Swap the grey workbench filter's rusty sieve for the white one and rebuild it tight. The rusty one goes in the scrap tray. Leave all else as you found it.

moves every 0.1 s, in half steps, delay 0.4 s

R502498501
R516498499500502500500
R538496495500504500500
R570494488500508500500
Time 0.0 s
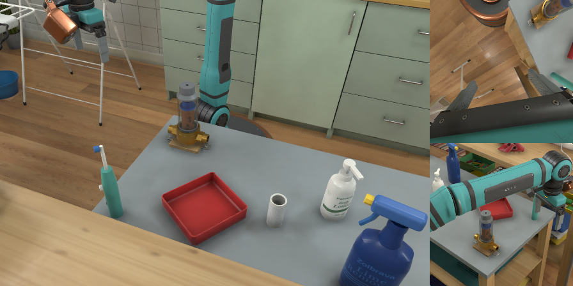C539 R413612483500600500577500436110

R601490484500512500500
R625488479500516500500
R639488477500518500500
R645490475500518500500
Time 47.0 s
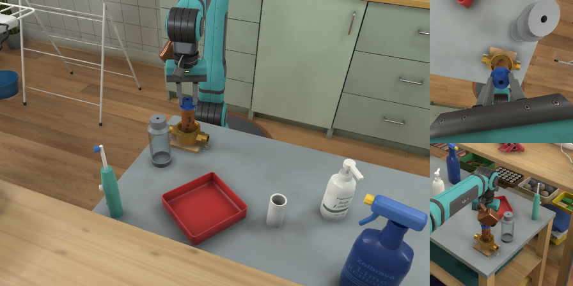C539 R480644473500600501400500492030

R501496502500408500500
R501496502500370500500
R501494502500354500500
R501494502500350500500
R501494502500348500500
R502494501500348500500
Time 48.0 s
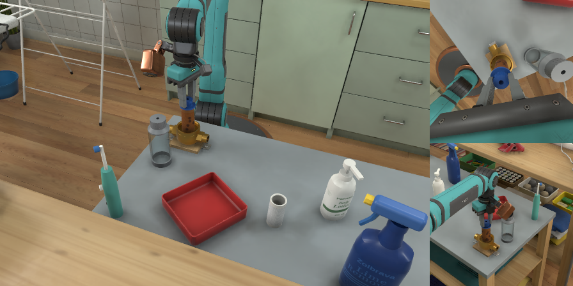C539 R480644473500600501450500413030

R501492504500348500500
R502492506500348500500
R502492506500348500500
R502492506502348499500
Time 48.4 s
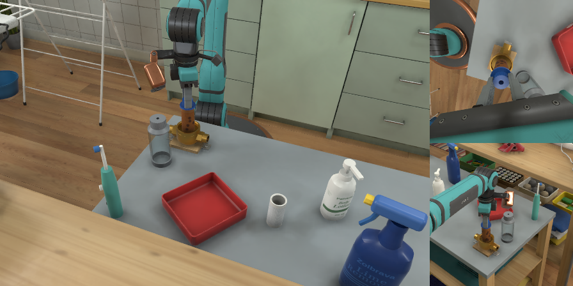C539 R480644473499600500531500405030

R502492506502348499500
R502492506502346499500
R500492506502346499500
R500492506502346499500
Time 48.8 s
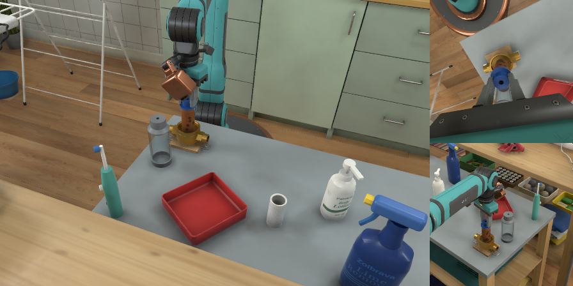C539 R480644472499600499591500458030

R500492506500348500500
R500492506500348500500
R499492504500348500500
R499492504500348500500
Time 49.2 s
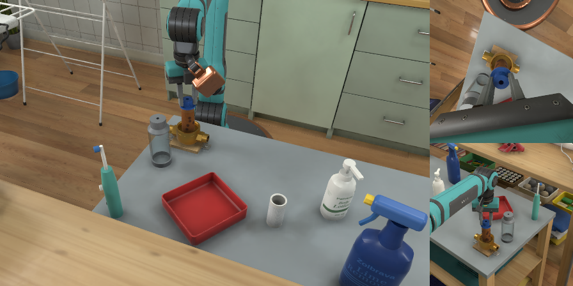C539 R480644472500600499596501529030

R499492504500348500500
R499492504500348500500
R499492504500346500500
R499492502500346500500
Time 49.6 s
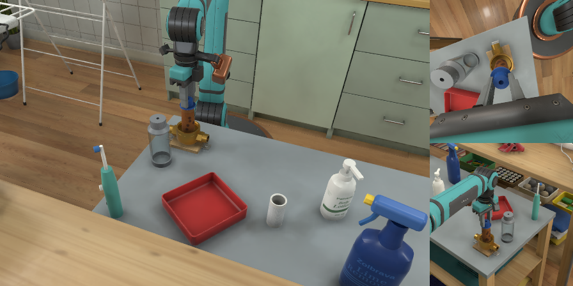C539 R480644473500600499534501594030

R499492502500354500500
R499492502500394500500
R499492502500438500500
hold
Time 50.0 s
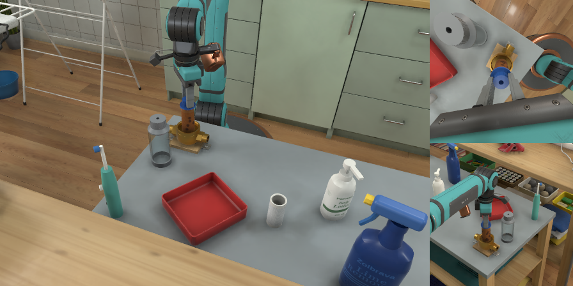C539 R480644473501600500454501589030

hold
hold
hold
R501498502
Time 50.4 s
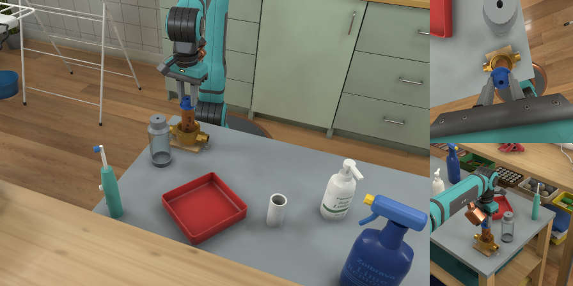C539 R480644473501600500410500543030

hold
hold
hold
R501498502500500500511
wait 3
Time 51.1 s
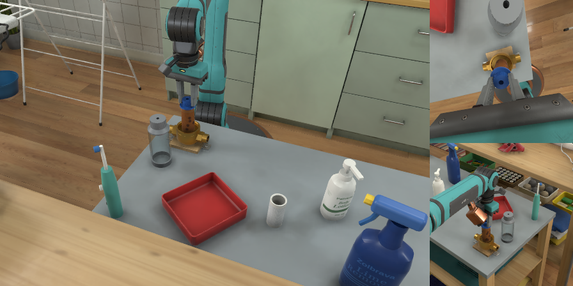C539 R480644473501600500408500540030

R501498502500504500500
R501496502500536500500
R501494502500576500500
R501494502500614500500
R501494502500634500500
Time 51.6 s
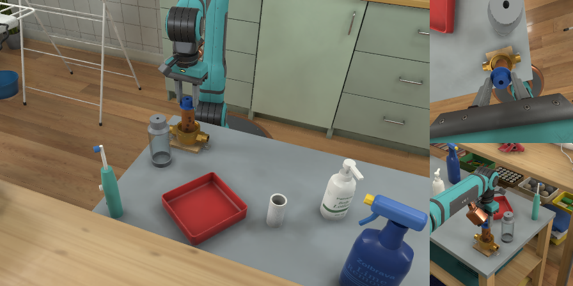C539 R480644473501600500408500540041

R500496500500644500500
R500498500500646500500
R501500502500648500500
R501500502500648500500
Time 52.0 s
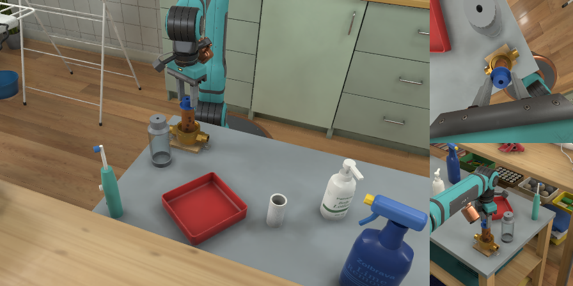C539 R480643473501600500425500566041

R501498502500648500500
R501498502500648500500
R501498502500648500500
R501498502500648500500
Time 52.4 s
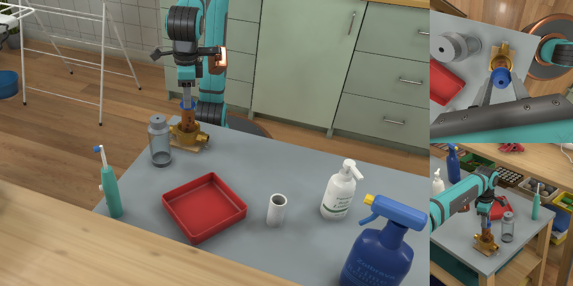C539 R480643473501600500503500600041

R501498502501648502500
R501498502499648502500
R501500502499648502500
R502500501498648501500
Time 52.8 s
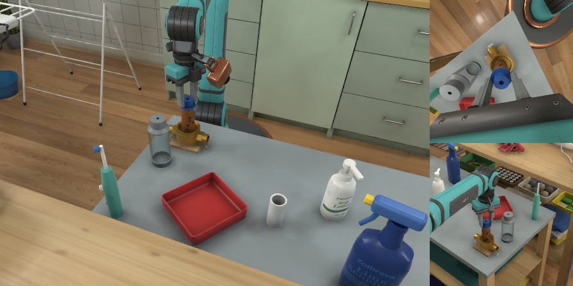C539 R480643473500600500574500567041

R502500501500648500500
R501498502500648500500
R501498502500648500500
R501498502500646500500
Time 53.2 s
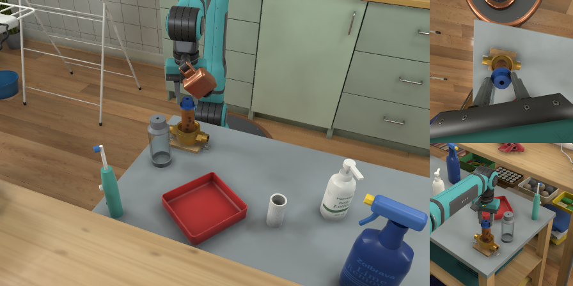C539 R480643473500600500600500493041

R501498502501616502500
R501498502501572502500
hold
R502498501500510500460
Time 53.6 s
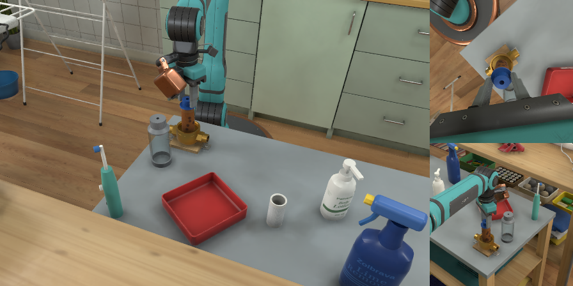C539 R480644473500600500572500430041

hold
hold
R501498504
hold
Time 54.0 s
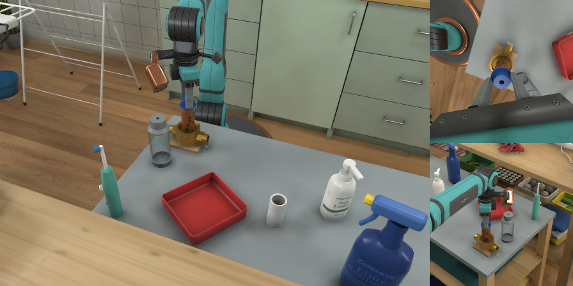C539 R480644473500600500529501404041

R501498504500500500500
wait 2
R501498504500456500500
R501498504500410500500
R501496504500372500500
R501496504500358500500
R501496504500354500500
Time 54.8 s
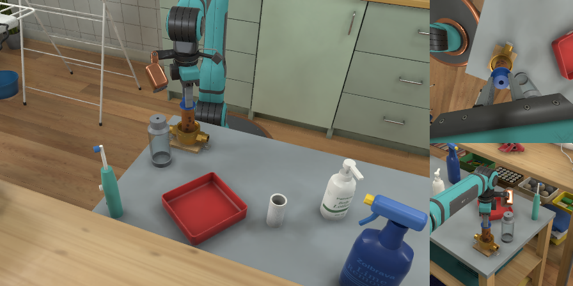C539 R480644473500600500528500404029

R501496504500352500500
R501494504500350500500
R501494504500350500500
R501494504500350500500
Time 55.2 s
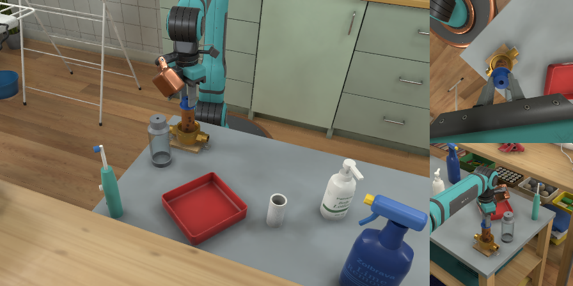C539 R480644473499600500574500432029

R501494504500350500500
R501492504500350500500
R501492504502350499500
R501492504502350499500
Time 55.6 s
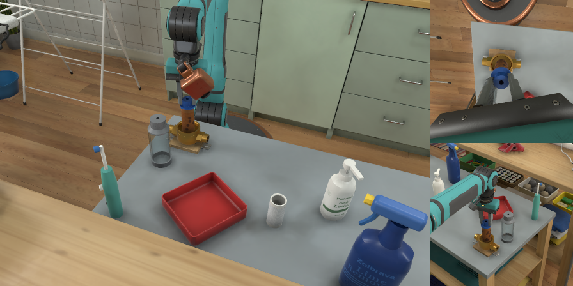C539 R480644473499600500600501505029

R499492504502350499500
R499492504502350499500
R499492504502350499500
R501492504500350500500
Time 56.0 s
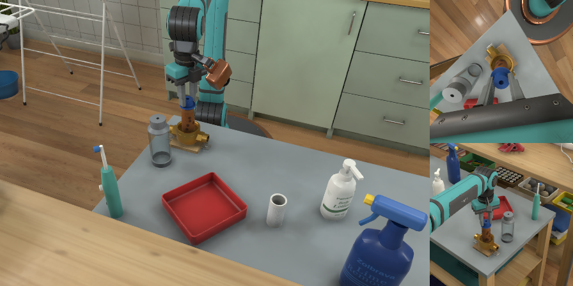C539 R480643473500600499565501576029

R501492504500350500500
R501492504500350500500
R501492504500358500500
R501492504501394502500
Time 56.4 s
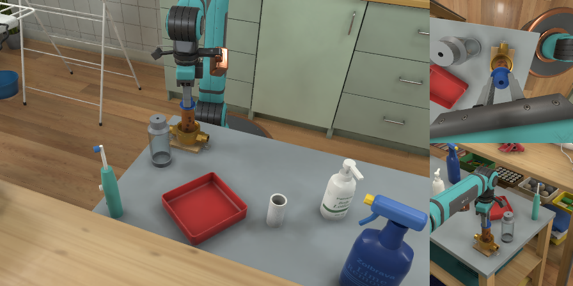C539 R480643473500600499501501600029

hold
hold
R501494504500490500500
hold
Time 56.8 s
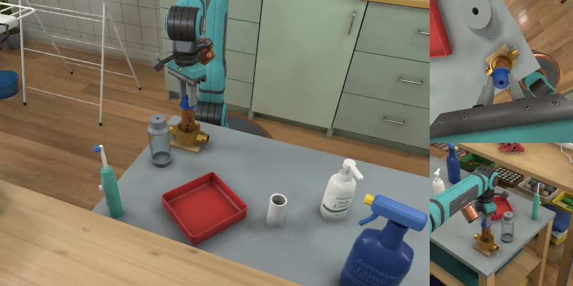C539 R480643473501600500423501563029

hold
hold
R501498502500500500500
hold
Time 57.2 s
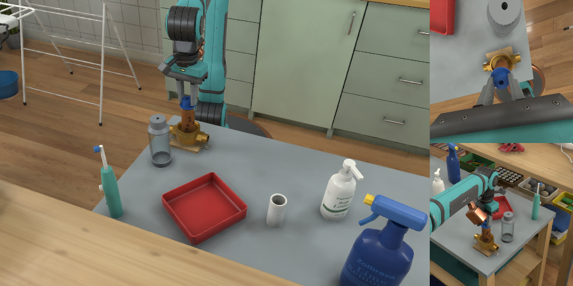C539 R480643473501600500409501541029

hold
hold
R501498502500500500512
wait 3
R501498502500502500500
R501496502500534500500
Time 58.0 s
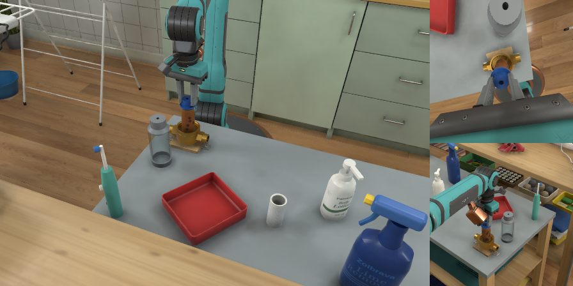C539 R480643473501600500409501540029

R501494502500578500500
R501494502500616500500
R501496502500638500500
R501498502500644500500
R501500502500648500500
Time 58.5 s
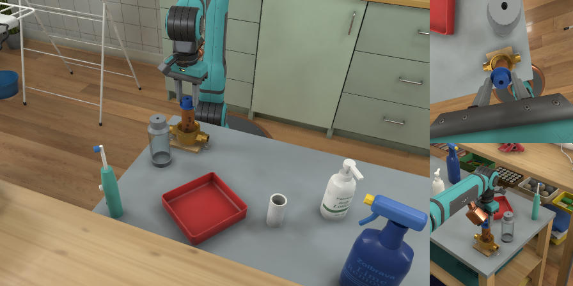C539 R480643473501600500410501544041

R501500502500648500500
R501500502500648500500
R501498502500648500500
R501498502500648500500
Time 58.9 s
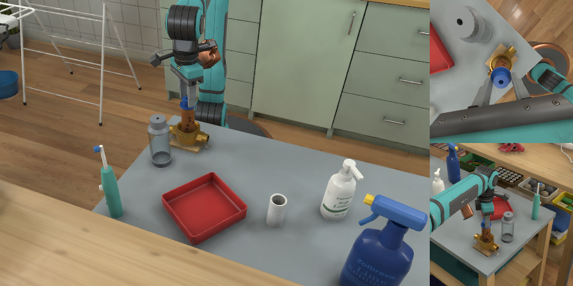C539 R480643473500600500456500590041

R501498502500648500500
R501498502498648501500
R501500502498648501500
R503500503498648501500
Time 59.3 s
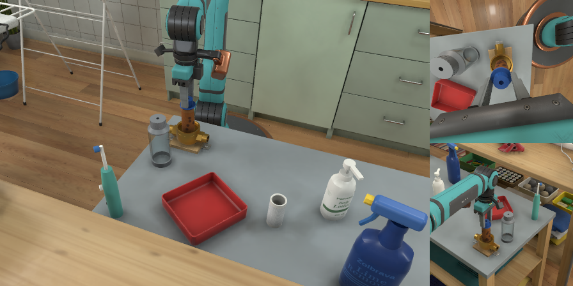C539 R480643473500600500525500597041

R503500503500648500500
R501498502500648500500
R501498502500648500500
R501498502500648500500
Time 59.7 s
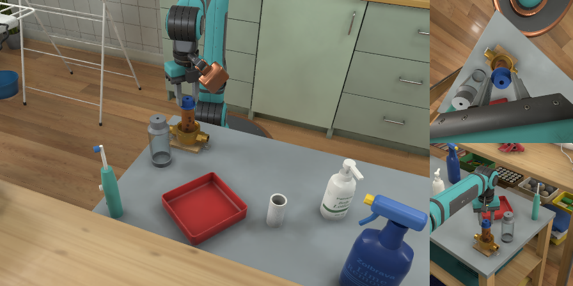C539 R480643473500600500591500540041

R501498502501648502500
R501500502501644502500
R501500502501612502500
hold
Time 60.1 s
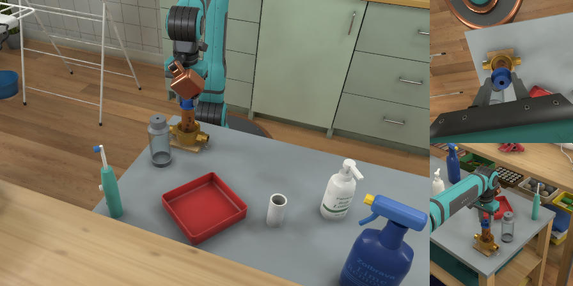C539 R480643473500600500596500472041

R502498501500530500500
R502498501500510500460
hold
hold
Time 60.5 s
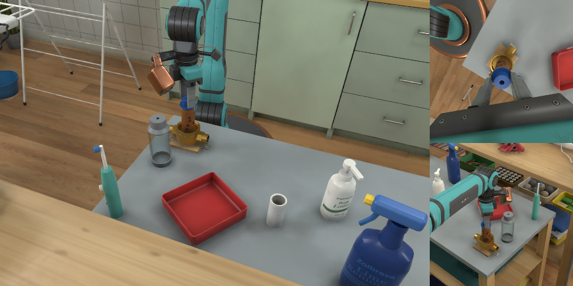C539 R480643473500600500547500412041

hold
hold
hold
R501496504500454500500
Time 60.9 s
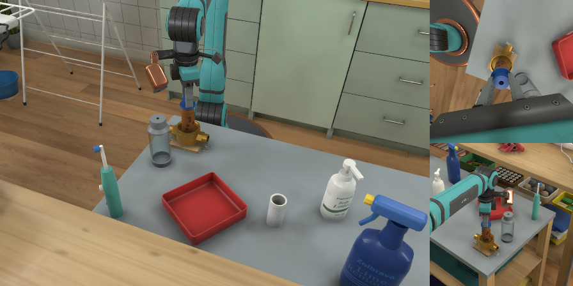C539 R480644473500600500528500404030

R499496504500410500500
R499496504500372500500
R501496504500358500500
R501494504500354500500
R501494504500352500500
R501494504500350500500
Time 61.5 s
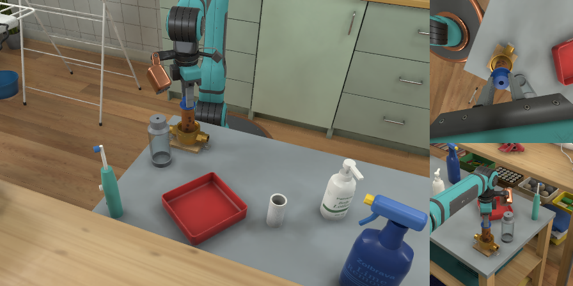C539 R480644473500600500544500410029

R501494504500350500500
R501494502499350498500
R501496502500350500500
R501496502502350499500
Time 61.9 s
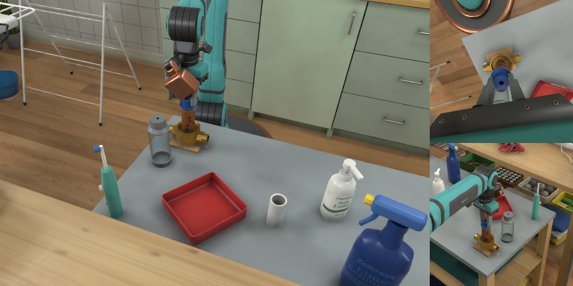C539 R480644473499600500594501466029

R501496502500352500500
R501498502502352499500
R501498502500352500500
R501498502500352500500
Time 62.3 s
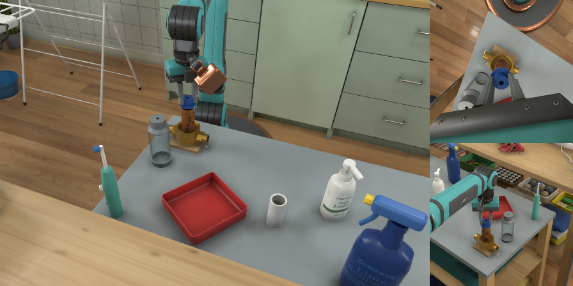C539 R480643473500600499589501545029

R501498502500352500500
R501498502502352499500
R501498502502352499500
R501498502500352500500
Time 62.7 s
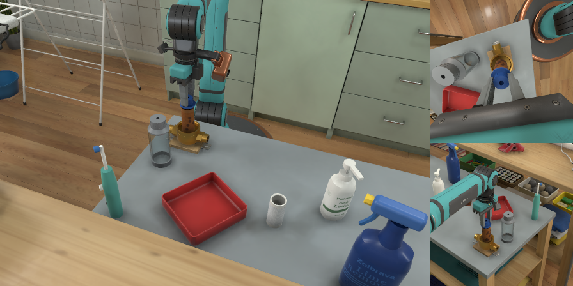C539 R480643473500600499530501596029

R501498502500360500500
R501498502500398500500
R501498502501440502500
hold
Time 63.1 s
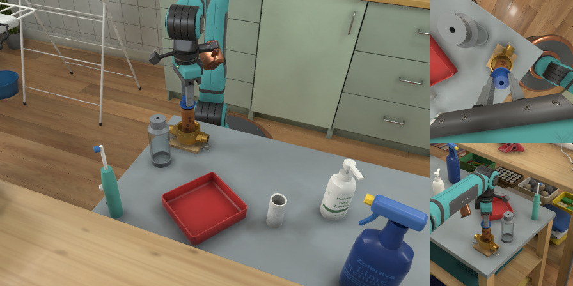C539 R480643473501600500461501592029

hold
hold
hold
R502476501500520500500
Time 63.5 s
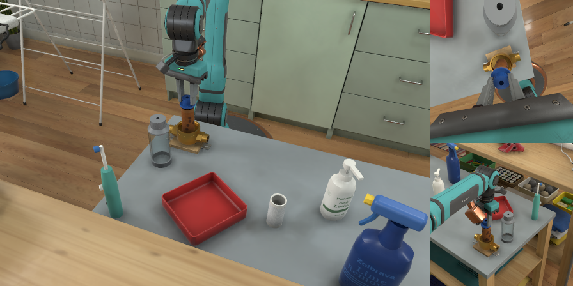C539 R480643473501600500410501543029

R508458500500544500500
R531456493500574500500
R559472487500596500500
R588498479500608500500
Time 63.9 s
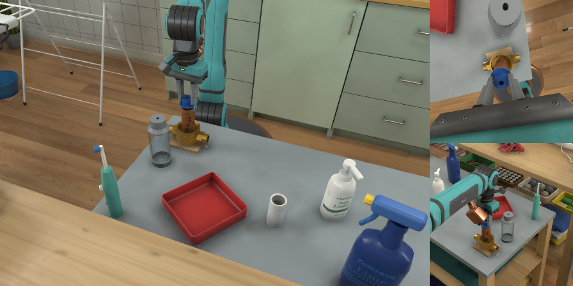C539 R480643473500600500408500540029

R607522474499614498500
R615548471498618499500
R611572473498620499500
R595598477498624499500
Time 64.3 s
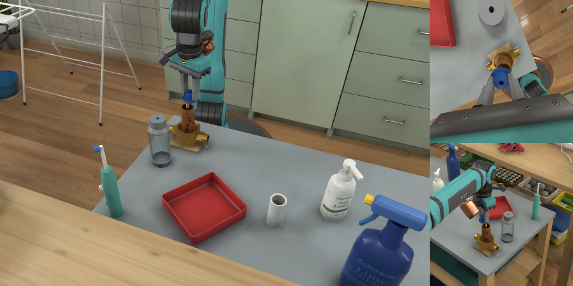C539 R483637472500600500426500567029

R570622482499628498500
R545638491499622498500
R524642497499606498500
R511628501498578499500
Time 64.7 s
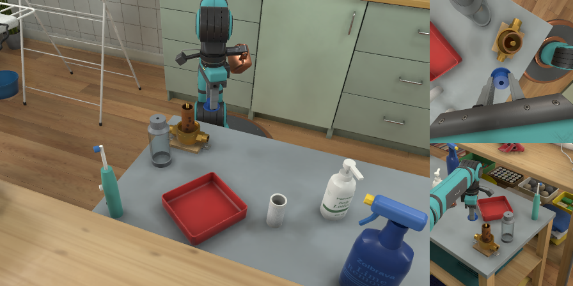C539 R498642468499600500471500596029

R503600503498546499500
R501566504
R501536502
R501516502500502500500
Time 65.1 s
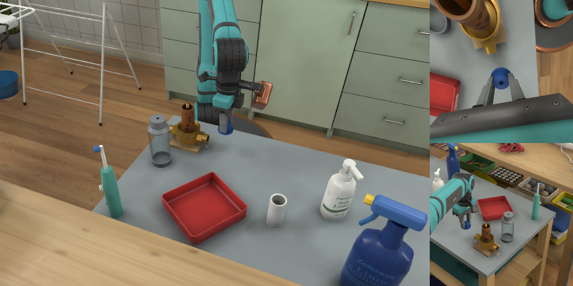C539 R509663465500600500543500590029

hold
hold
hold
hold
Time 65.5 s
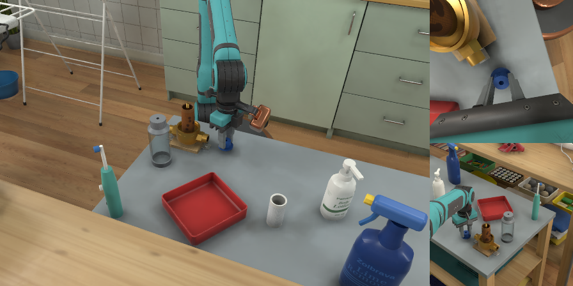C539 R509676465500600500560500580029

R499502502
R501506502
R501510502
R501512502
R501512502
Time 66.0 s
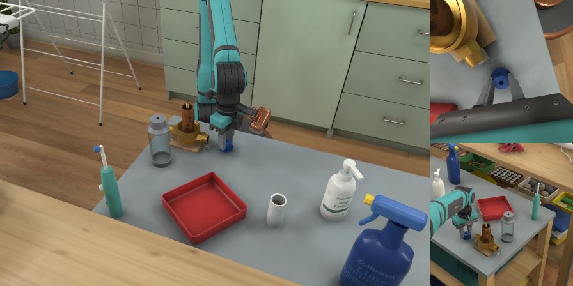C539 R509677465500600500561500580029

R501512502
R501498502
hold
hold
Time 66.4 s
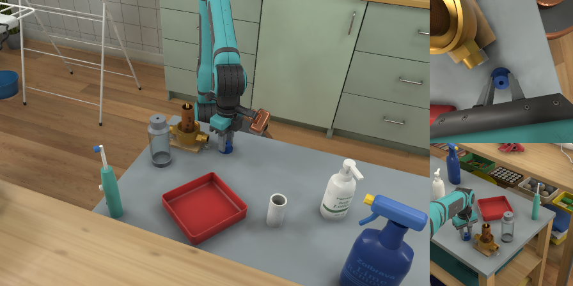C539 R509679465500600500561500580029

hold
hold
hold
R501498502500500500516
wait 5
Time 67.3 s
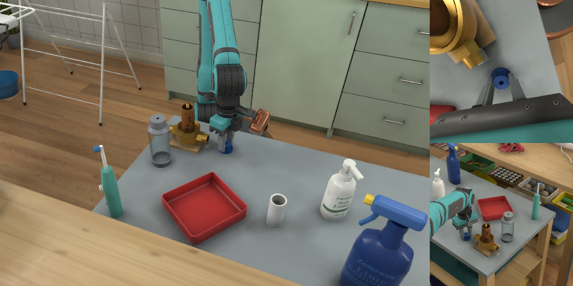C539 R509679465500600500561500580042

R499476502500500500515
R499452502
R491416505
R479394508
R460380512
R443378518
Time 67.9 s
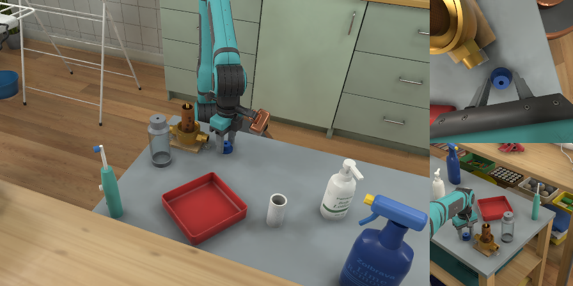C539 R509679465500600500561500580060

R425384521
R415390524
R408396526
R408404528
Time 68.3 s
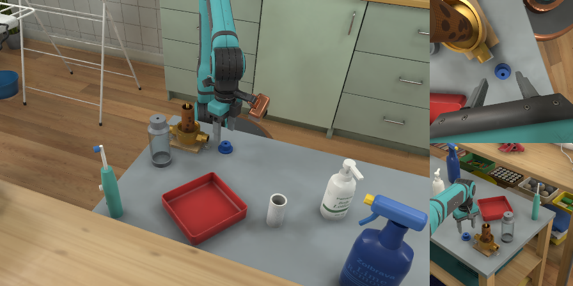C539 R507664466500600500561500580060

R414428527
R426458523
R444508516
R465550510
